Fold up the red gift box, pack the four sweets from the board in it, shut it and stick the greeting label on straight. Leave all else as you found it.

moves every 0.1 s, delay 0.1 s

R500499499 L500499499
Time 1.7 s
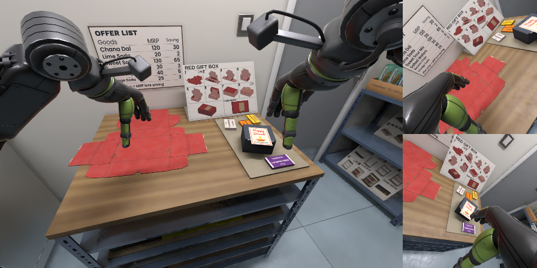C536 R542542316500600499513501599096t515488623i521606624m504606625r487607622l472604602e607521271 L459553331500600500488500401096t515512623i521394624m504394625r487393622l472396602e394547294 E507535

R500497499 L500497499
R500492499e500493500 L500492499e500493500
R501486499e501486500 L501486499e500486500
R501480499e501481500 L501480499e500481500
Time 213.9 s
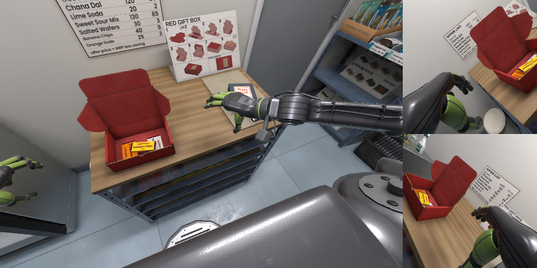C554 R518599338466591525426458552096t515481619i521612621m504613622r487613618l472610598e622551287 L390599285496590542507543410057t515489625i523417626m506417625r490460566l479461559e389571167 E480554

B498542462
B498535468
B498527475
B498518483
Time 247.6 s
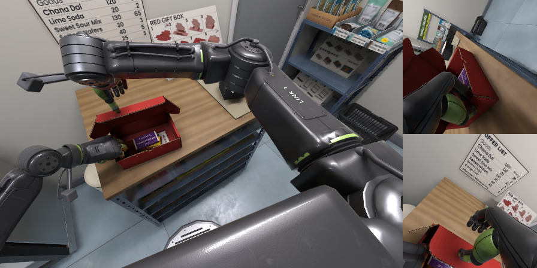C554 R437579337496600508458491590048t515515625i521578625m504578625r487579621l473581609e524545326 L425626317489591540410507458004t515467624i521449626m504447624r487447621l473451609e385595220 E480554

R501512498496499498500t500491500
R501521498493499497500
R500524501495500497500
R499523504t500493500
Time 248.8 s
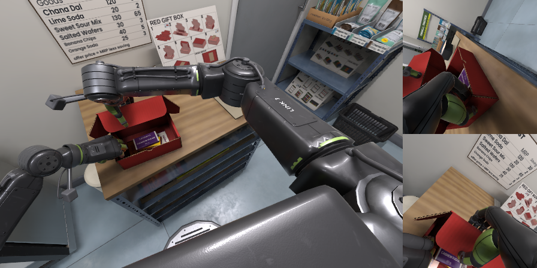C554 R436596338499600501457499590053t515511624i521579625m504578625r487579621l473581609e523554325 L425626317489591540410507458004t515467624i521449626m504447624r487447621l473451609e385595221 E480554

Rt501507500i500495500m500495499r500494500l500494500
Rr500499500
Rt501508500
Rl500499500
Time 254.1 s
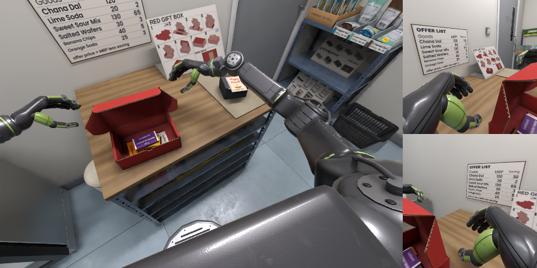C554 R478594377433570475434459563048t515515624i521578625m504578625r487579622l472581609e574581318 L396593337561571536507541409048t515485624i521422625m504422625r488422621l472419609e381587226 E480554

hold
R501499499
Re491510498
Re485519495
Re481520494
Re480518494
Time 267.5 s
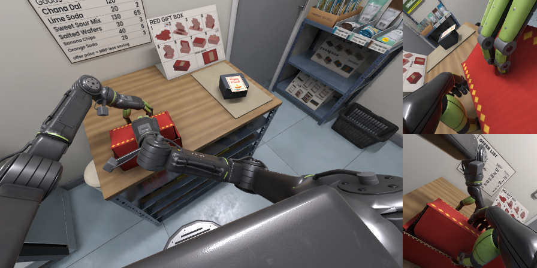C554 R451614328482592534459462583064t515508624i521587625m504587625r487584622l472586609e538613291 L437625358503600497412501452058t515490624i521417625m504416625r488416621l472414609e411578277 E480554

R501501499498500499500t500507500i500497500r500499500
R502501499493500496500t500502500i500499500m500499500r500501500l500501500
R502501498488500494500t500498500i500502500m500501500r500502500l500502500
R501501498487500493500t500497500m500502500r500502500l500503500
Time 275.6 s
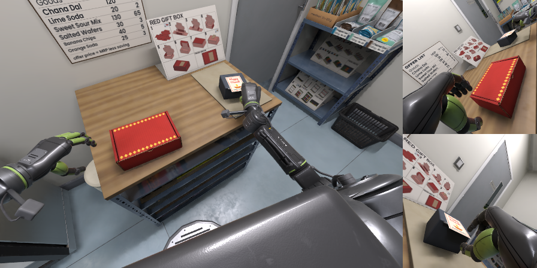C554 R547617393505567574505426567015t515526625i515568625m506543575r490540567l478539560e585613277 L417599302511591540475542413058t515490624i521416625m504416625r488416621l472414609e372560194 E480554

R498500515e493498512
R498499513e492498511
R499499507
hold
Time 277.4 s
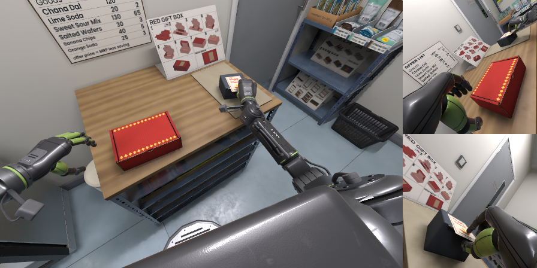C554 R546619401504567574505426567006t515532625i515563626m506543574r490540567l478539560e582612283 L417599302511591540475542413058t515490624i521416625m504416625r488416621l472414609e372560194 E480554

Rt500505500i501494500
Rt500505500i500499500
Rt501506498i501493498r500500499
Rt502519492i503480491m500500497r500500497l501500498
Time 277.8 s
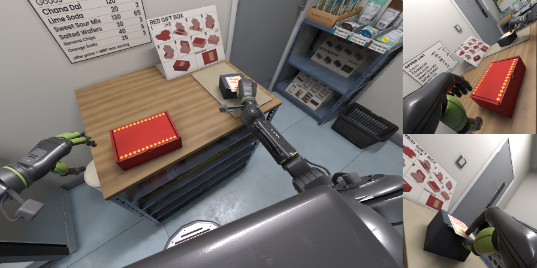C554 R546619401504567574505426567000t515537625i516559626m506543574r490540567l478539560e582612283 L417599302511591540475542413058t515490624i521416625m504416625r488416621l472414609e372560194 E480554

Rt504529485i506468483
Rt504529485i508466481m500500497r500500497l501500497
Rt503524488i507466481m500500497r500500497
Rm500500497r500500497l501500497
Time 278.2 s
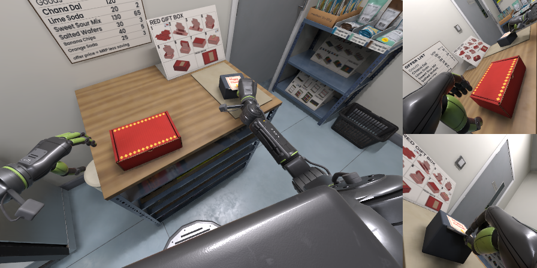C554 R546618401504566575504425566000t516545622i516556625m506544572r490540564l479539557e582612284 L417599302511591540475542413058t515490624i521416625m504416625r488416621l472414609e372560194 E480554

Rm500500497r500500497
Rm500500497r500500497l500500498
R501502498m500500497l500500498
R500493499m500500497r500501497l500501498
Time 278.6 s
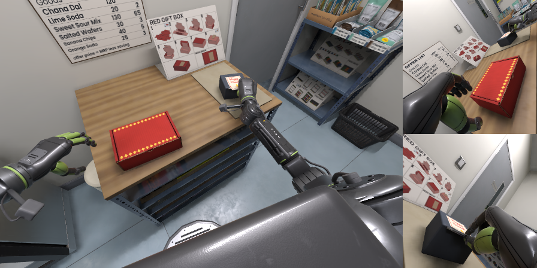C554 R546618401504566575505425566000t516544622i516556625m506544567r490540560l479539554e582612284 L417599302511591540475542413058t515490624i521416625m504416625r488416621l472414609e372560194 E480554

R500480500
R501465497t503524487m500500497l500501499
R501456494t504525486i506471482m500501498r499501499l500501499
R498456492e513485512
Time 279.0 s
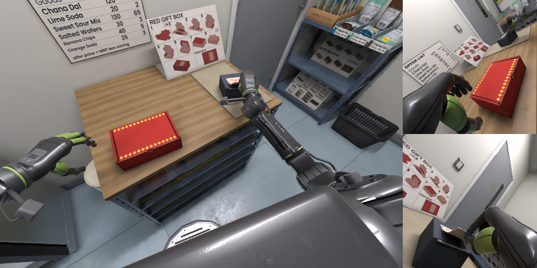C554 R546607401504567574505426567000t515544622i517552624m506544564r490541557l479540552e585609286 L417599302511591540475542413058t515490624i521416625m504416625r488416621l472414609e372560193 E480554

R492460489501499500500e509488510
R480474483503498500500i506472483m500500499r500501499l500501499e499499503
R469488476504498500500
R462496472504497499500
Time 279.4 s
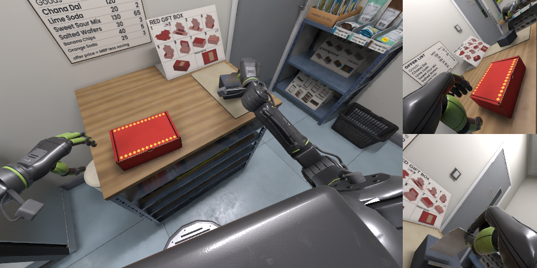C554 R539594395503565576503424565000t515544622i517552624m506545563r490542556l478542551e588605289 L417599302511591540475542413058t515490624i521416625m504416625r488416621l472414609e372560193 E480554

R460498470505497499500
R459500470505497500500e479516489
R459501470504496500500
R460500470504496500500
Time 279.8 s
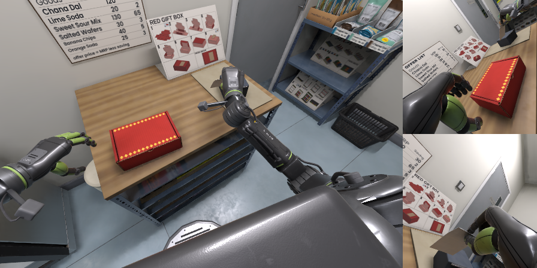C554 R521593382499560580500420560000t515544622i517552624m506545563r490542556l478542551e579612285 L417599302511591540475542413058t515490624i521416625m504416625r488416621l472414609e372560194 E480554

R460501470505496500500
R460500470505496500500e476512488
R460500469505497500500e476510490
R460501470504497500500
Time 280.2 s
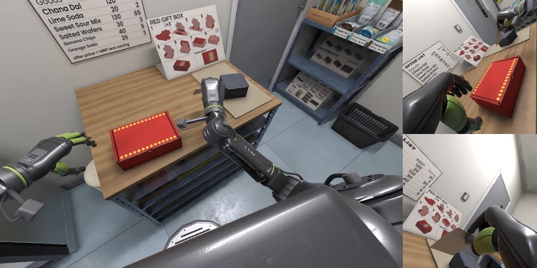C554 R503593369495554584496416554000t515544622i517552624m506545563r490542556l478542551e568618279 L417599302511591540475542413058t515490624i521416625m504416625r488416621l472414609e372560194 E480554

R460501470504496500500
R461500470505496500500e481504495
R461500469505496500500e485500504
R462500469504497500500e485497510
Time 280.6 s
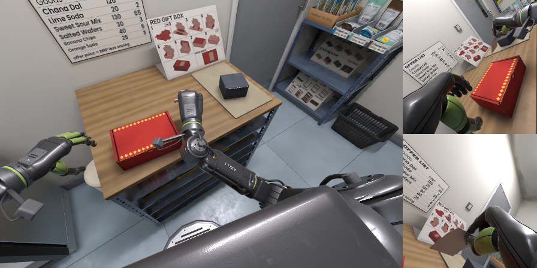C554 R484593356491548587493412547000t515544622i517552624m506545563r490542556l478542551e558621275 L417599302511591540475542413058t515490624i521416625m504416625r488416621l472414609e372560194 E480554

R462500469504497500500e480499505
R462500469504496499500e475501496
R461500468504496499500e473502491
R461500468505496500500e471501491
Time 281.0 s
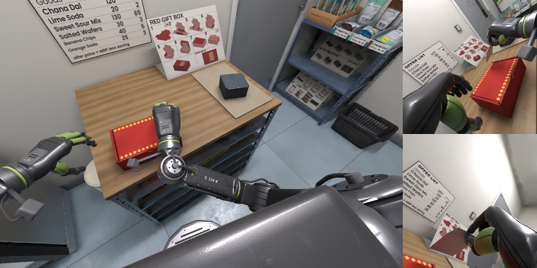C554 R466594342487542590490409541000t515544622i517552624m506545563r490542556l478542551e549621276 L417599302511591540475542413058t515490624i521416625m504416625r488416621l472414609e372560194 E480554

R464500471504497500500t505525487r500501500e474500492
R479500482502498500500e483499495
Re495500498
hold
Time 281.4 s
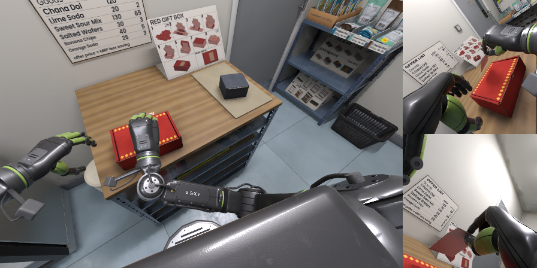C554 R454594333484538591489407536000t515544622i517552624m506545563r490543556l478542551e539621273 L418599302511591540475542413058t515490624i521416625m504416625r488416621l472414609e373560194 E480554

hold
hold
hold
R499503502 L501497511496501502500t500487500i500513500m500512500r500512500l500511500
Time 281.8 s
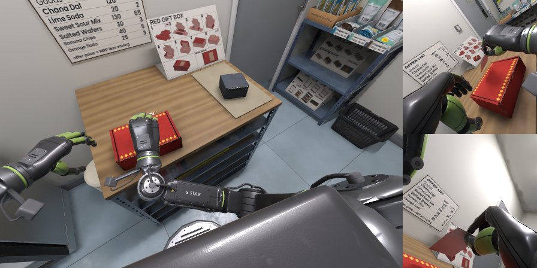C554 R454594333483538591489407536000t515544622i517552624m506545563r490543556l478542551e539621273 L418599302511591540475542413058t515490624i521416625m504416625r488416621l472414609e372560194 E480554

R498507505 L504496523492504504500e505545535
R498509507 L508494529490507504500t500493500i500507500m500508500r500507500l500506499e508548549
R498511509 L509494533487509505500t500492499i500503499r500504500l500505500
R498513509t506524487 L509494536486509507500t500499500i500502500m500503500
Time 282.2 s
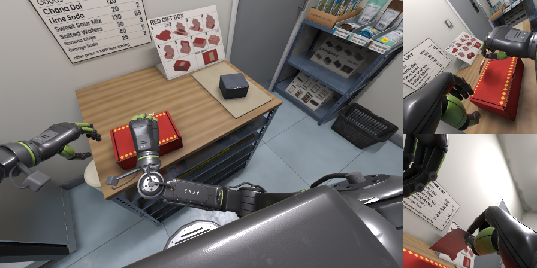C554 R453598335483538591489408536000t515544622i517552624m506545563r490543556l478542551e539621274 L419598312509596528467529410036t515479624i521428625m504427625r488427622l472424609e375575207 E480554

R499513505 L509496535487509508500t500498500l500503500
R500513500 L509501533487508507500t501493499i499504500m500503499
R503513495 L508507528489507506500t500500501i500501500m500501500
R505513491 L507512525490507505500t500493499i500504500m500502500
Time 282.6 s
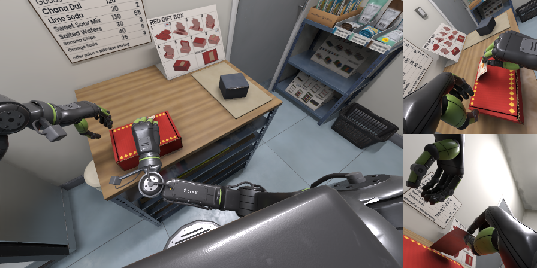C554 R452604336483538591489408536000t515543622i517552624m506545563r490543556l478542551e538621274 L422598326501600506453506412027t516473623i521431625m504431625r488429622l472428609e380580236 E480554

R506513489 L506513524491506505500t499503501i500499501m500499501
R506513489 L505511523492505505500i500498500
R506513490 L505507522492505505500m500499500
R506512490 L505504519493505504500t500502500i500499500
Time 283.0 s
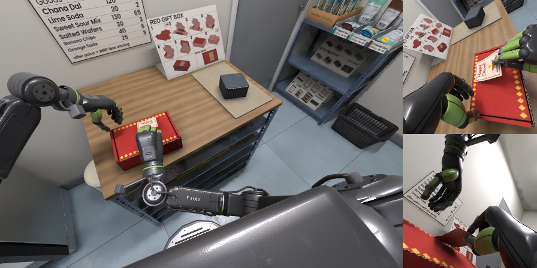C554 R454610332483538591489408536000t515543622i517552624m506545563r490543556l478542551e541622271 L424604336494599492445490417029t515475624i521431625m504430626r488429622l472427609e387579253 E480554

R505507493 L504501511496503502500
R502501497
L501498499
hold
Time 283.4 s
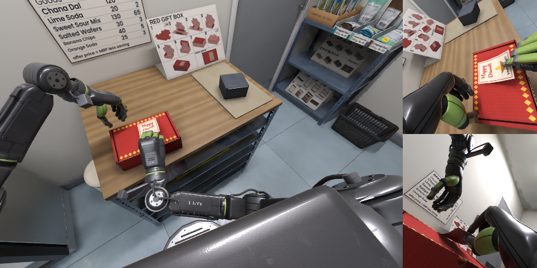C554 R455613330483538591489408536000t515543622i517552624m506545563r490543556l478542551e543623269 L424605340491599487442484420031t515476624i521430625m504430625r488429622l472427609e391576261 E480554

hold
hold
L502499500
R502499500 L503499500
